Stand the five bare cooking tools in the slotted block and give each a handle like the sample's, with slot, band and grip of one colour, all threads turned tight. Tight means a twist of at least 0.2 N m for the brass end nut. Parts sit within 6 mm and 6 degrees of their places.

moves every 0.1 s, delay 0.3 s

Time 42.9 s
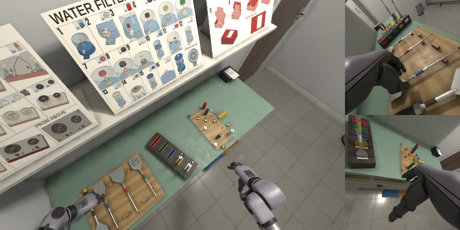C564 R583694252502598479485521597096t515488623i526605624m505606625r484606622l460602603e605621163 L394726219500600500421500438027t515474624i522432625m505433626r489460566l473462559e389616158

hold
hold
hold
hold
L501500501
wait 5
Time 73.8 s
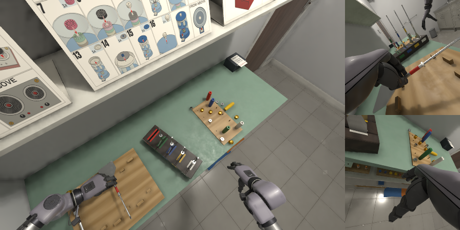C564 R581696252502598479487521597096t515488623i526605624m505606625r484606622l460602603e603624161 L424690247535593512429535439004t515463624i521444625m505444625r488459557l473461552e371601170

L523476539484496483500
L524478542483496482500
L527480545481496481500
L528482547480496480500
L530484549479496479500
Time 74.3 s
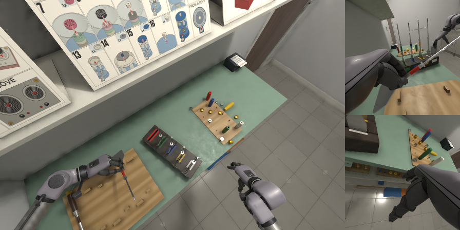C564 R581696252502598479487521597096t515488623i526605624m505606625r484606622l460602603e602624161 L436676265559580490442534426004t515463624i521444625m505444625r488458556l472460551e382622177

L530487548479496479500
L530492547479496479500
L530497547479496479500
L529501545480497481500
L527503541481497483500
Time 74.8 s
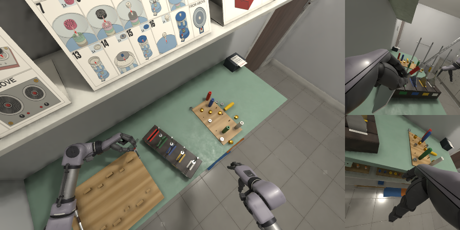C564 R582696252502598479487521597096t515488623i526605624m505606625r484606622l460602603e602624161 L452665289584546471458522412004t515463624i521444625m505444625r488458556l472460551e406646201

L520503529486497487500
L513503518491497492500
L505502508496498497500
hold
hold
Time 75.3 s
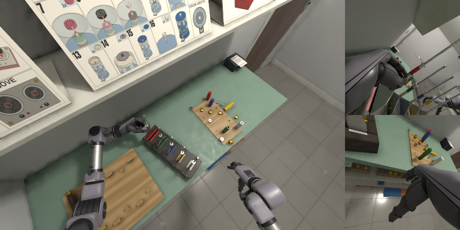C564 R582696252502598479487521597096t515488623i526605624m505606625r484606622l460602603e602624161 L467664311594504467467503406004t515463624i521444625m505444625r488458556l472460551e425649224

hold
hold
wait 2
L500502500
L499504500501500499500
L499507500501500498500
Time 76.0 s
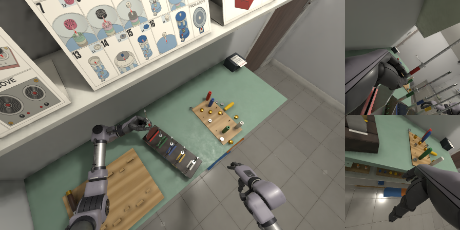C564 R581696252502598479487521597096t515488623i526605624m505606625r484606622l460602603e603624161 L468664313595500468468500405004t515463624i521444625m505444625r488458556l472460551e427649226

L499510500501499498500
L500511500
L500510500501500499500
L500509500
L500509500
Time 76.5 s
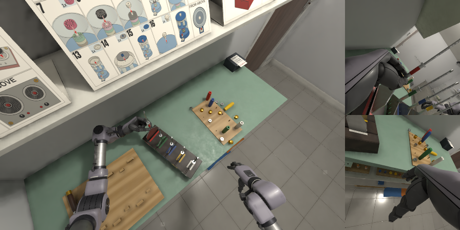C564 R581696252502598479487521597096t515488623i526605624m505606625r484606622l460602603e603624161 L468667313595499469469502405004t515463624i521444625m505444625r488458556l472460551e427648227

L500510500
L500511500
L500512501
L500513501
L500512500500500501500
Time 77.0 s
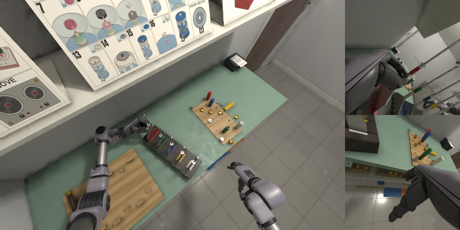C564 R581696252502598479487521597096t515488623i526605624m505606625r484606622l460602603e602624161 L468672312595498469469503405004t515463624i521444625m505444625r488458556l472460551e427647229

L500511499
L500508500
L500506501
hold
hold
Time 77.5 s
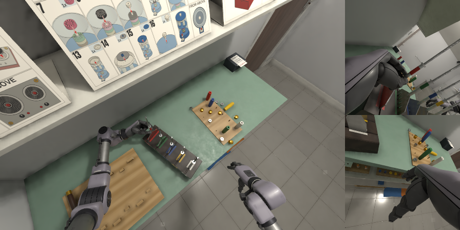C564 R581696252502598479487521597096t515488623i526605624m505606625r484606622l460602603e602624161 L468679312595498469469503405004t515463624i521444625m505444625r488458556l472460551e428646233

hold
Lt502489496i499507497m500506497
Lt501500500i500501500m500501500
Lt500501500i500499500m500499500
hold
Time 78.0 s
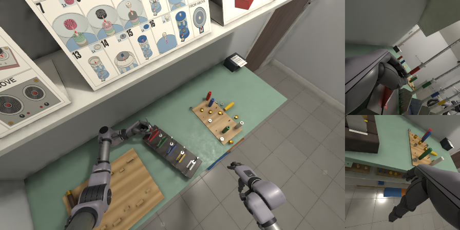C564 R581696252502598479487521597096t515488623i526605624m505606625r484606622l460602603e602624161 L468680313595498469469503405004t515463624i521444625m505444625r488458556l472460551e428646234

Lt500500499i500499500m500499500
Li500498500m500499500
Lt500504500i501494500m500495500
Lt500508500i501492500m500491500r500501505l500501504
Lt500509501i501492500m500491500r500502506l500501505
Lt500505500r500502507l500501506
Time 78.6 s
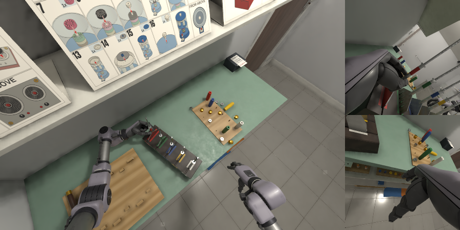C564 R581696252502598479487521597096t515488623i526605624m505606625r484606622l460602603e603624161 L468680313595499469469503405009t515466624i521441626m505442626r488458556l472460551e428646234

Lr500501505l500501505
Ll500501504
Lr500500502
hold
hold
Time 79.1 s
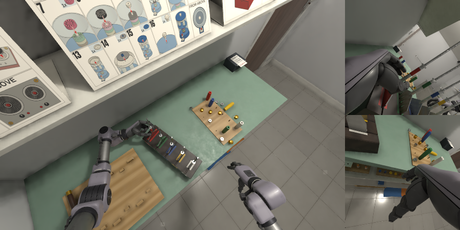C564 R581696252502598479487521597096t515488623i526605624m505606625r484606622l460602603e603624161 L468680313595499469469503405026t515474624i522432626m505432626r489460564l473462558e428646234

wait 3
Rm500499500
Rm500485500r501492501l500499501
Rm500453485r503462496l504480506
Ri500499500m500444465r505437470l511449498
Rm500456453r504445450l512438471
Rm500481463r502472454l508458452
Rr500494474l503484461
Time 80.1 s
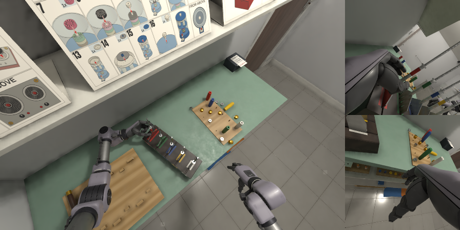C564 R581696252502598479487521597087t515488623i526605624m505574620r486582622l463591608e603624161 L468680313595499469469503405026t515474624i522432626m505432626r489460566l473462559e428646234

Rr500498491
Rr500500494l500500495
Rm500500499l500501497 L496500501
L488501503
L479502496500499504500
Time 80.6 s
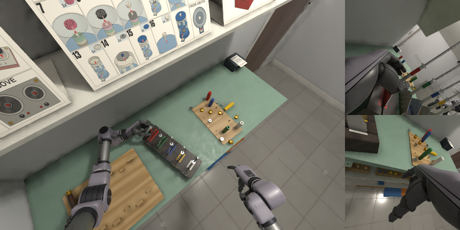C564 R581696252502598479487521597071t515488623i526604624m505544575r489539570l473537563e602624161 L468680313595499469469503405026t515474624i522432626m505432626r489460566l473462559e428646234

L472503482500499513500
L469506464500498521500
L469506454500497526500
L470506448500497528500
L470506445500497530500
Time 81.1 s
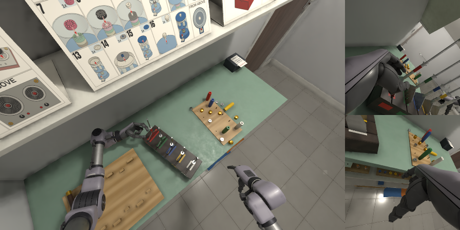C564 R582696252502598479487521597071t515488623i526604624m505544574r489540566l473538560e603624161 L458682308595511470470499405026t515474624i522432626m505432626r489460566l473462559e423646230

L471506445500497530500
L471506445500498531500
L471507445500498531500
L472507446500498530500
L473508446500497530500
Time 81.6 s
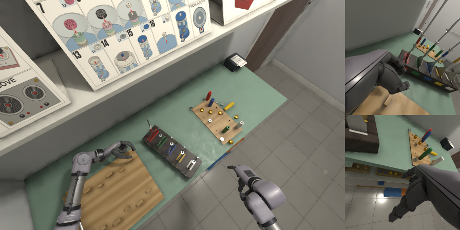C564 R581696252501598479487521597071t515488623i526604624m505544574r489540566l473538560e603623162 L441687281577559476481485403026t515474624i522432626m505432626r489460566l473462559e408646192

L472509445500497531500
L473510447500498530500
L474510449500498529500
L478509455499498525500
L483508467499498519500
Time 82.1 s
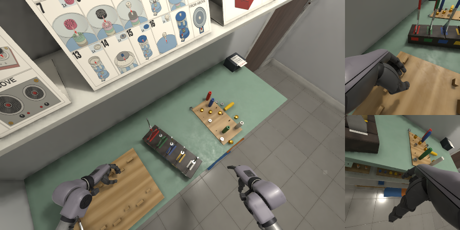C564 R581696252501598479487521597071t515488623i526604624m505544574r489540566l473538560e603623162 L424692252535591479496479402026t515474624i522432626m505432626r489460566l473462559e400631160

L490505481499499512500
L495503493
L498502498
hold
hold
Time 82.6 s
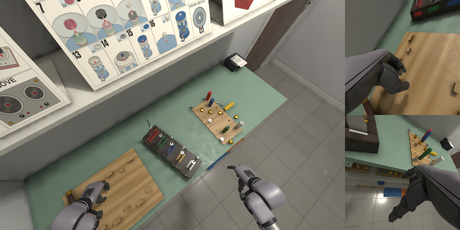C564 R581696252502598479487521597071t515488623i526604624m505544574r489540566l473538560e603624161 L414696235503598480506479402026t515474624i522432626m505432626r489460566l473462559e410623142

B499499502
B496496509
B492491521
B487486533
B483482544
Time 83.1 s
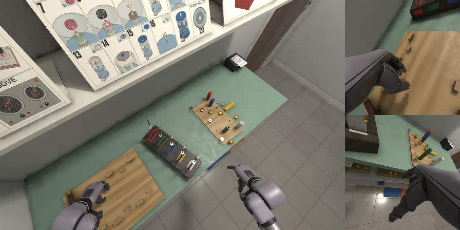C564 R581696252502598479486521597071t515488623i526604624m505544574r489540566l473538560e603624161 L414696235503598479506479402026t515474624i522432626m505432626r489460566l473462559e411623142

L501500499 B479478554
B475474563
B473471569
B471469575
B470468578
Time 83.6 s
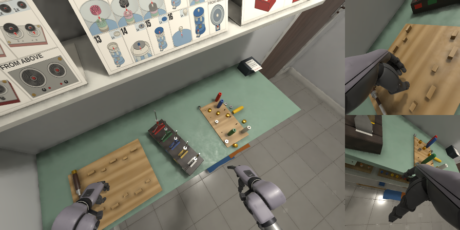C564 R583692247502598479485521597071t515488623i526604624m505544574r489540566l473538560e604619156 L416692226503598479508479403026t515474624i522432626m505432626r489460566l473462559e412619137

B469466581
B469466580
B470467578
B472469574
B473471571
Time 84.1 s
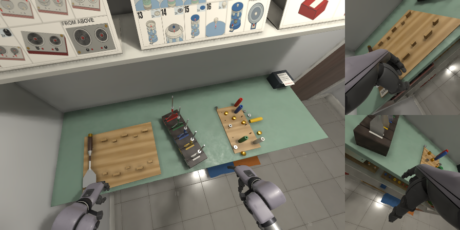C564 R588698255503598479483521596071t515488623i526604624m505544574r489540566l473538560e609625164 L421697231504598479510479403026t515474624i522432626m505432626r489460566l473462559e418624143

B476475562
B479478555
B483482544
B487486534
B491491522
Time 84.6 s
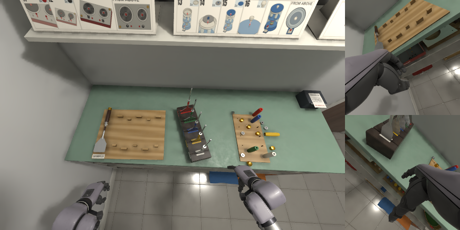C564 R582695253502598479484521596071t515488623i526604624m505544574r489540566l473538560e603622162 L415694231503598479509479403026t515474624i522432626m505432626r489460566l473462559e412622141

B496496510
hold
hold
hold
hold
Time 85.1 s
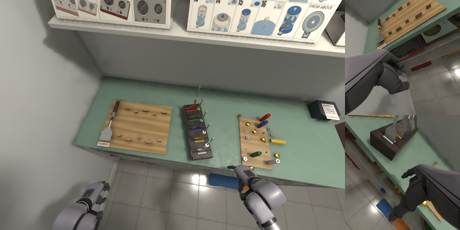C564 R585695252502598479485521597071t515488623i526604624m505544574r489540566l473538560e607622162 L418694232503598479508479403026t515474624i522432626m505432626r489460566l473462559e416622140

R503497506501504501500t500503501i499493501
R506494514502508502500t500506501i499490501
R511490526504515503500t500509501i499488501
R514486535505522504500t500510500i499489500
R517482543506527504500t500510500i499489500
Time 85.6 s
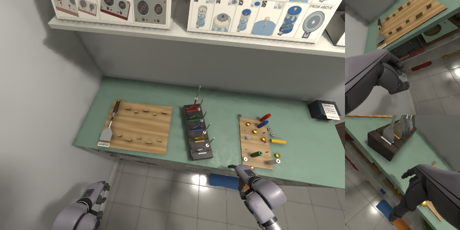C564 R586694254500598480489520597068t515489623i525600625m505544574r489540566l473538560e609622163 L418694232503598479508479403026t515474624i522432626m505432626r489460566l473462559e416622140

R519481546507529504500t500511500i499489500
R519481546507530505500t500511500i499489500
R519482546507530505500t500512500i499489500
R519485545507529504500t500512500i500495500
R518490545507529504500t500511500i500495500
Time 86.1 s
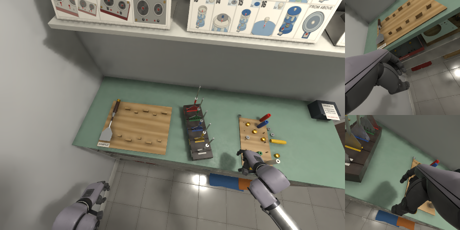C564 R593686274487599493530511595043t515505624i524583626m505544574r489540566l473538560e617623175 L418694232503598479508479403026t515474624i522432626m505432626r489460566l473462559e416622139

R517496545507529505500t500502500i500495499l500500499
R517502544507528505500t501514497i499480495m500500498r500501498l500500498
R517508544507529504500t500498500i500499500m500499500r500501500l500500499
R516514542506528504500t499501500i500503501m500500501
R515519542506528504500t499497501m500500501r500499501l500500501
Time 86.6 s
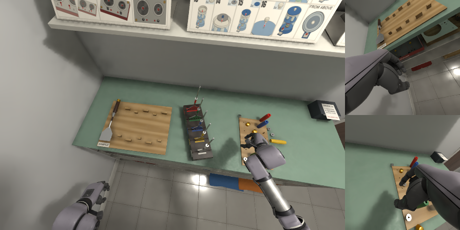C564 R603680299479597515574506568024t515518624i523572625m505544574r489540566l473538560e611635192 L418694232503598479508479403026t515474624i522432626m505432626r489460566l473462559e417622139

R515521542507527504500
R515523543507527504500
R515522542506527504500
R514522542506527504500
R512519538506524503500
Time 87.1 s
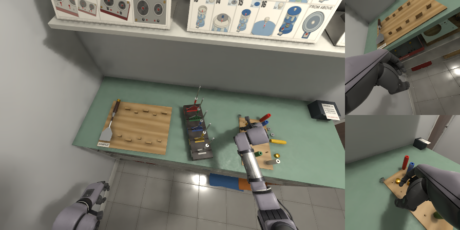C564 R611688323483592536597508525021t515521624i523571625m505544574r489540566l473538559e593647215 L418694232503598479508479403026t515474624i522432626m505432626r489460566l473462559e417622139

R508515528504518503500
R505510518502512502500
R502506507
hold
R499501500
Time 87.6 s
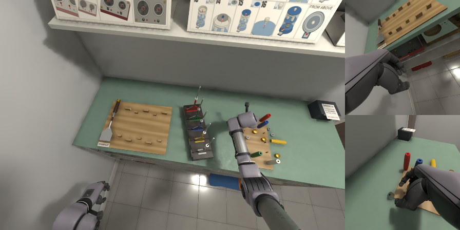C564 R619697342494587549598515485021t515521624i523571625m505544574r489540566l473538559e582646240 L418694232503598479508479403026t515474624i522432626m505432626r489460566l473462559e417622139

hold
hold
hold
hold
R500505502501500500500
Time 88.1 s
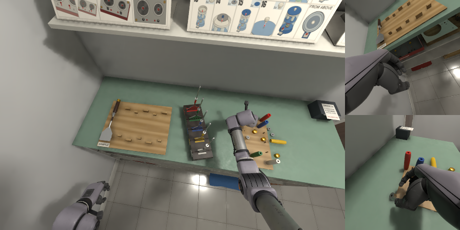C564 R619698343495587549597515483021t515521624i523571625m505544574r489540566l473538559e581644244 L418694232503598479508479403026t515474624i522432626m505432626r489460566l473462559e416622139

R500510505502500499500
R499516508503500499500
R499518511503500499500t500501500i500499500
R499517510t500505500i500496500
R498513508501500500500
R499509505i500496500
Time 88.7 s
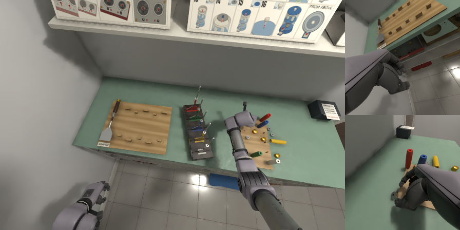C564 R619702345496586551597515483021t515521624i523571625m505544574r489540566l473538559e579644246 L418694232503598479508479403026t515474624i522432626m505432626r489460566l473462559e416622139

R500506503t500503500i500496500
Rt500503500i500496500
R500501501t500503500i500496500
Rt500503500i500496500
R500500500t500503500i500496500
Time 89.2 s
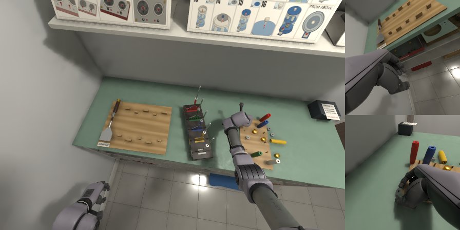C564 R618708349496585553598515483014t515526624i522566625m505544574r489540566l473538559e577641252 L418694232503598479508479403026t515474624i522432626m505432626r489460566l473462559e416622139

Rt500504500i500496500
Rt500501500i500498500
Rt501505499i500494498m500500499r500501499l500500499
Rt501509497i499490496m500500497r500500497l500500497
Rt501511497i499490496
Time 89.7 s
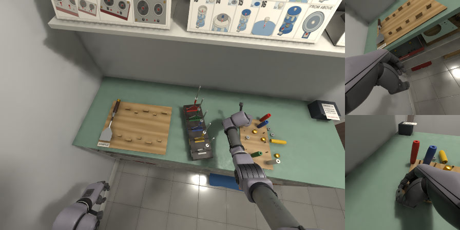C564 R618708349496585553597515483008t515529624i522562626m505544574r489540566l473538559e576641252 L418694232503598479508479403026t515474624i522432626m505432626r489460566l473462559e416622139

Rt501512497i499489497m500500497r500500497
R500499500i499490497m500500497r500500497l500500498
R500493500t502512497m500500497r500500497l500500498
R500486500i499489496m500500497r500500497l500500498
R496474501501498501500t503511497m500500497r500501497l500500498
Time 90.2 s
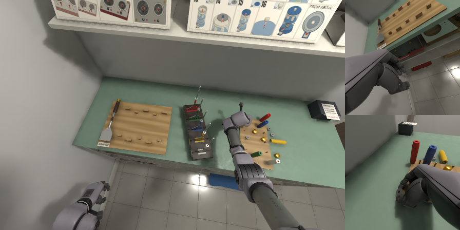C564 R618708349496585553597515483006t514530624i522560625m505544571r489540563l473538557e576641252 L418694232503598479508479403026t515474624i522432626m505432626r489460566l473462559e416622139

R490465502502494502500
R477459504505487503500m500500497r500501498l500501498
R465459506508481505500
R457459508510477507500m500500497r500501498l500501498
R456458509510475508500
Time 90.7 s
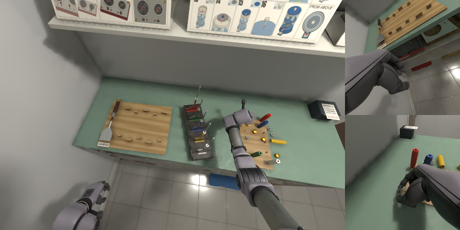C564 R616698350493584554598516487006t514531624i522560626m505544567r488541558l473538554e578643248 L418694232503598479508479403026t515474624i522432626m505432626r489460566l473462559e416622139

R456457509510475508500
R454456510511475508500m500501499r500501499l500501499
R453457510511474508500
R454457511511474508500
R455457511510475508500
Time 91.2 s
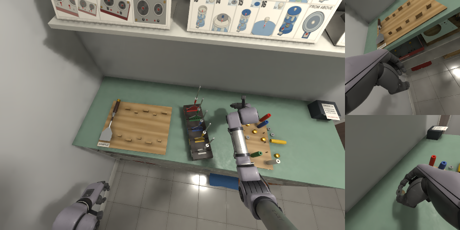C564 R594676354462572558592526529006t514531624i522560626m505544563r488542556l473539552e580647237 L418694232503598479508479403026t515474624i522432626m505432626r489460566l473462559e416622140

R454456512511474508500
R454457512511474508500
R455457512511475508500
R456459512510476508500
R458461511509477507500
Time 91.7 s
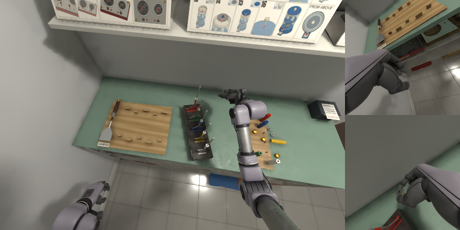C564 R568653358429555544565527571007t514531624i522560626m505545563r488543555l472540551e582646240 L418694232503598479508479403026t515474624i522432626m505432626r489460566l473462559e416622140

R467469509507482506500
R480481506505489504500
R491491503502494502500
hold
R500499501
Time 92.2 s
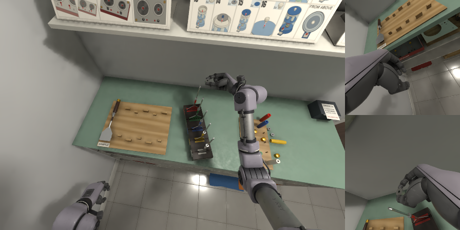C564 R546632362410540520529519594007t514531624i522560626m505545563r488543555l472540551e580640252 L418694232503598479508479403026t515474624i522432626m505432626r489460566l473462559e416622139

hold
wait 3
Rt504511497
hold
hold
R499500498
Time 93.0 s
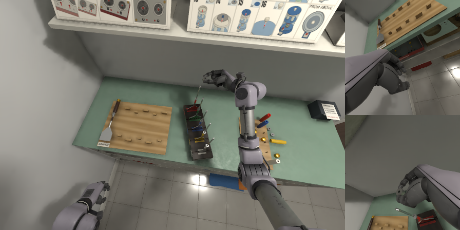C564 R543630363409538515523518596007t514531624i522560626m505545563r488543555l472540551e579639255 L418694232503598479508479403026t515474624i522432626m505432626r489460566l473462559e416622139

R497500496
R494500492498500500500
R492499490497500501500
R491498488497500501500
R491499487
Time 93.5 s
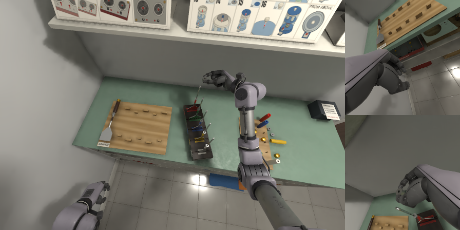C564 R543630362409538515524518596007t516530624i522560626m505545563r488543555l472540551e579640254 L418694232503598479508479403026t515474624i522432626m505432626r489460566l473462559e416622139

R492500488498500500500
R494501490498500501500
R496502494
R498504498499499500500
R499504500
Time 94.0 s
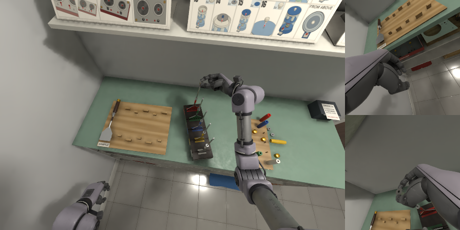C564 R538629356408538514524522595007t516530624i522560626m505545563r488543555l472540551e576642251 L418694232503598479508479403026t515474624i522432626m505432626r489460566l473462559e416622140

R500504501
R501504500
Rt501511497
hold
hold
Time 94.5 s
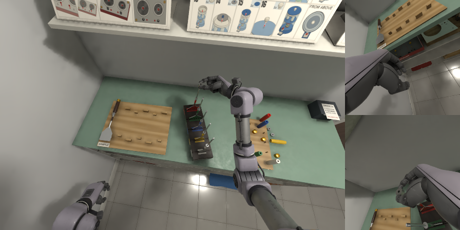C564 R537631354408538513523524594007t516530624i522560626m505545563r488543555l472540551e575643249 L418694232503598479508479403026t515474624i522432626m505432626r489460566l473462559e416622139

hold
hold
hold
R500502500
R500506500
